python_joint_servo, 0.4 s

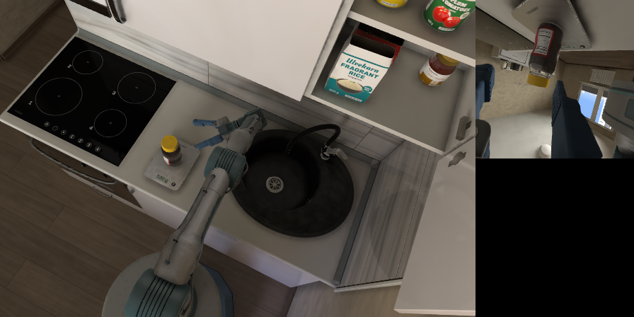R joints -3 90 39 47 107 -143, 586 199 172, -68 67 -31, -70 -71 1, 90. Torso joints 444. Camera 84 -126 1414, 38 12 -92, 43 -90 6
arm.servo_j([-0.047, 1.574, 0.683, 0.819, 1.874, -2.496])
arm.gripper.move(0.090)
torso.move(0.444)

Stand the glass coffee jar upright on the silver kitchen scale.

arm.servo_j([-0.050, 1.572, 0.689, 0.821, 1.872, -2.497])
